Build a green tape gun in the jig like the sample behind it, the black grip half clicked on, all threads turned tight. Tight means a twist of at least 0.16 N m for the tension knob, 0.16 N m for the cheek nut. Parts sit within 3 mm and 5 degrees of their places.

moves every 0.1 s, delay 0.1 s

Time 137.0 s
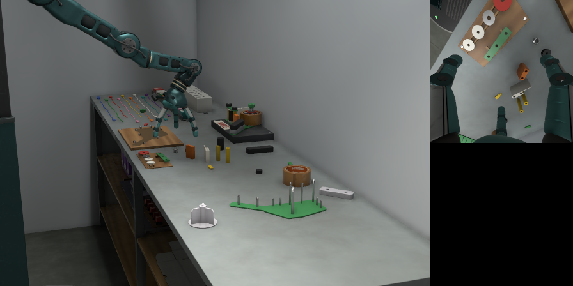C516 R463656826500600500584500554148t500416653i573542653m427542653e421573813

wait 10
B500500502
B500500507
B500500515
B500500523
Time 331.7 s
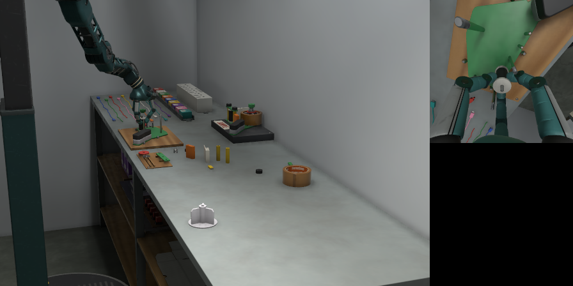C516 R419670927501600500403501477023t500481653i518510653m483510653e387587864

Rt499511495i486495494m514490492
Rt500506498i493498497m507495497
Rt500499500i499500500m501500500
Ri501500500m499500500
Rt500499500i501501500m499501500
Rt500498500i502501500m498501500
Rt500497500i502501500m498501500
Rt500493500i505503500m495503500
hold
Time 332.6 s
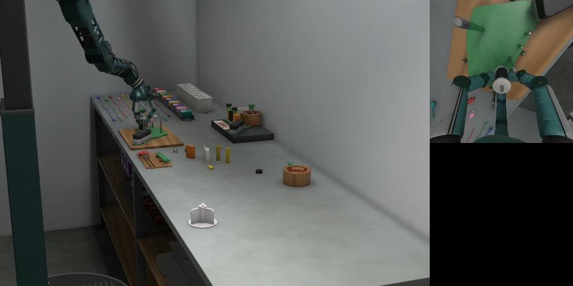C516 R419670927501600500403501477031t500476653i521512653m480512653e387587864

hold
hold
hold
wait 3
R500491500t500501500i499500500m501500500
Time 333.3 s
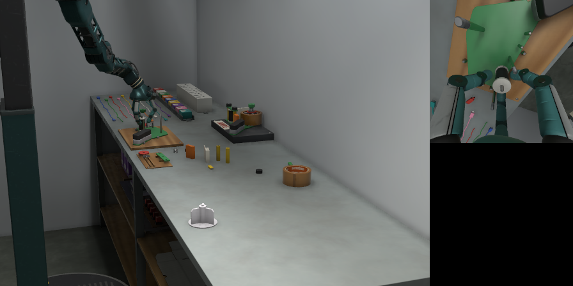C516 R419670927501600500403501477039t500472653i524514653m476514653e387587864

R500480500
R500469499
R501463497
R507467491
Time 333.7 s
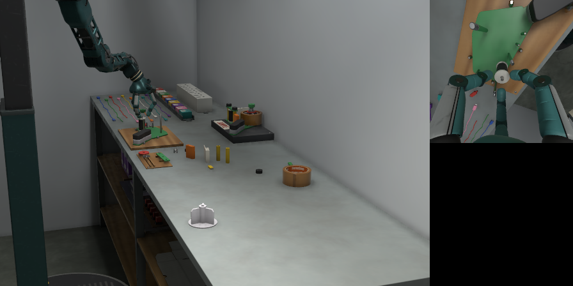C516 R419659927501600500403501477037t500473653i523513653m477513653e386591859

R515478482500501500500
R527491469500503500500
R535499459500504500500
R540504453499504501500
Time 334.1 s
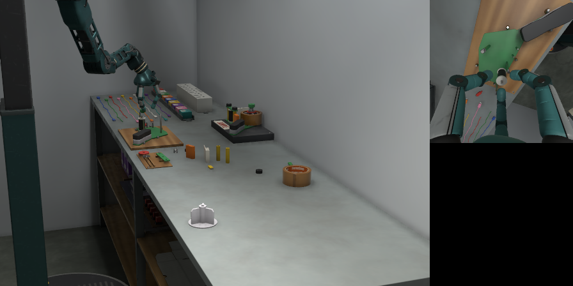C516 R429653916501600500402501481037t500473653i523513653m477513653e389597850

R541505451499503500500
R541505451500503500500
R541506451500504500500
R542506451500504500500
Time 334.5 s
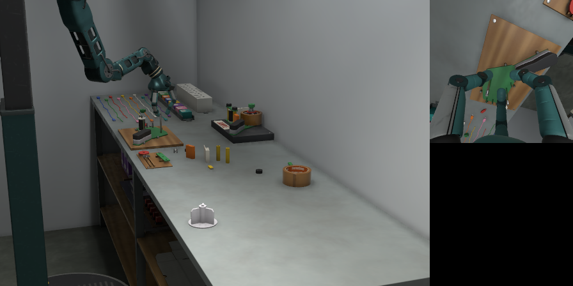C516 R447655895500600500401500486037t500473653i523513653m477513653e393601838

R541506451500504499500
R541506451500504499500
R541506451499504500500
R541505452499504500500
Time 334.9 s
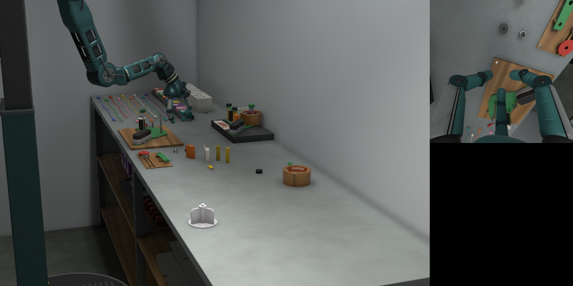C516 R464658875500600500400500491037t500473653i523513653m477513653e397603829

R542505452500504500500
R542505451500503499500
R541505451500503499500
R541505451499504499500
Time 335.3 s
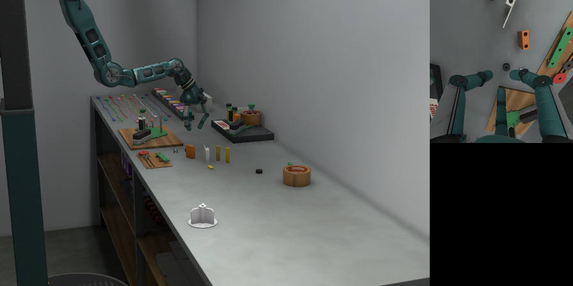C516 R482660854500600500400500496037t500473653i523513653m477513653e405601824

R541505452499504500500
R539505454500504500500
R535505459500503499500
R526506470500502499500
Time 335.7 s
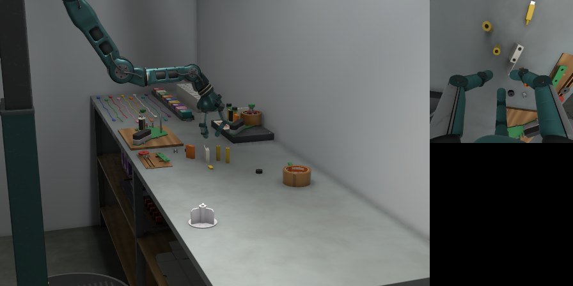C516 R498662835500600500400499502037t500473653i523513653m477513653e417596820

R516507481
R507507491500501500500
R503505496
R501503499
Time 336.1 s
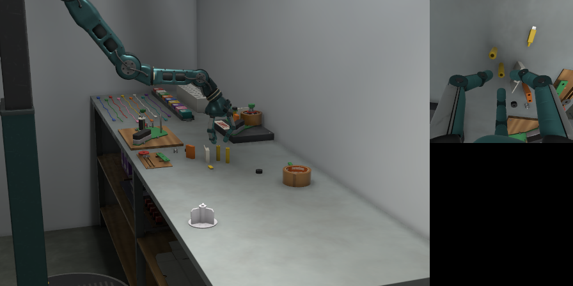C516 R503665830499600500400499503037t500473653i523513653m477513653e422593818

R500502500
hold
R500501501
hold
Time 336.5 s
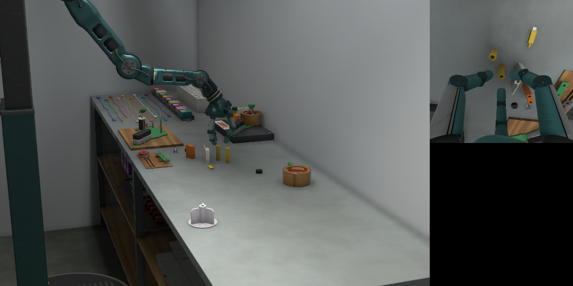C516 R503666830500600500400500503037t500473653i523513653m477513653e422593818

hold
hold
R499506500t500502499i498499499m502499499
R499512500t500506498i494496497m507496497
R499515500t500503500i498499500m503499500
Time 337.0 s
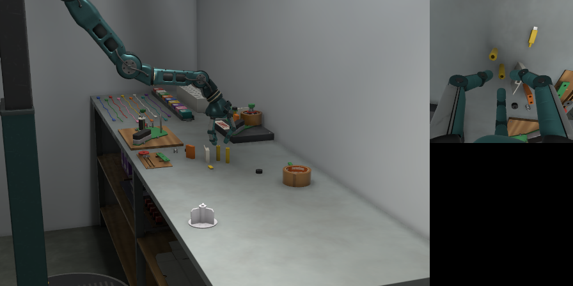C516 R503667830499600500400499503035t500474652i522513652m478513652e423592819

R500514500499500499500t500502499i498499499m502499499
R500510500t500505499i493496498m506496498
R500506501t500500501i500500501m501500500
R500503500t500503499i496498499m504498499
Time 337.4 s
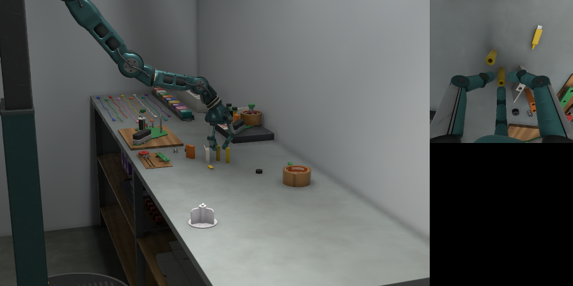C516 R503672830500600500400500503022t500480651i517510651m484509651e424591819

Rt500498501i503502502m497502502
hold
hold
Rt500504500i496498500m503498500
Rm504498500
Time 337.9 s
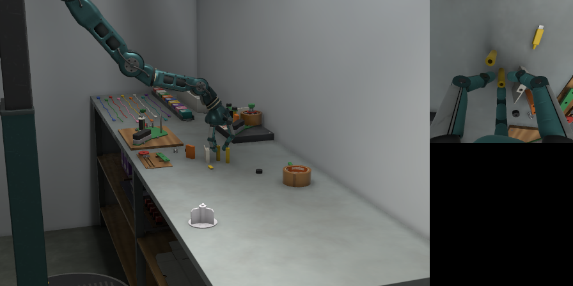C516 R503673830500600500400500503027t500478652i519511653m482511652e425591819

Rt500505500i495497500m504498500
Rt500504500i496498500m504498500
Rt500504500i496498500m504498500
Rt500504500i495497500m504498500
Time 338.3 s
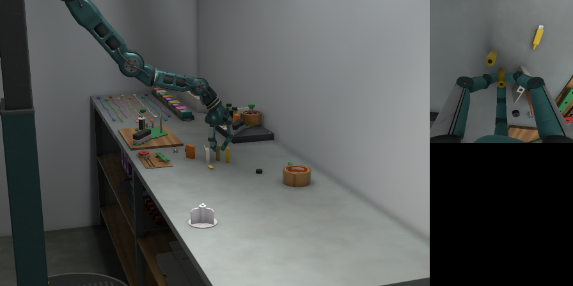C516 R503673830500600500400500503015t500484652i513508653m486508652e425591819

Rt500504500m504498500
Rt500502499i496498498m503498498
Rt500506496i491495494m509495494
Rt500510494i487492491m513492491
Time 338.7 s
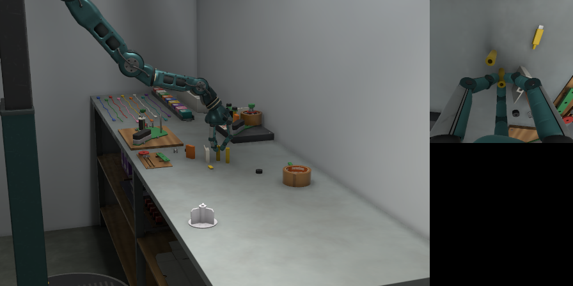C516 R503673830500600500400500503011t500486652i512507653m488507652e425591819

Ri487492491
hold
Rm512493493
hold
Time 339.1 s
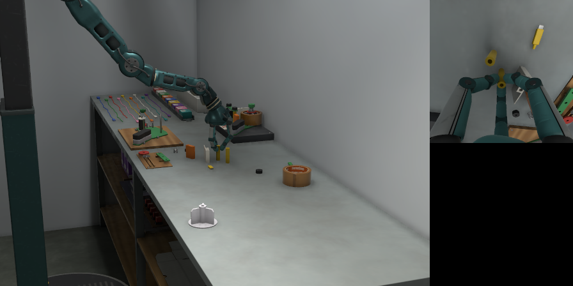C516 R503673830500600500400500503009t500487652i511506652m489506652e425591819

hold
R500495500
R499490501
R495490508500499500500
R490492519500497500500
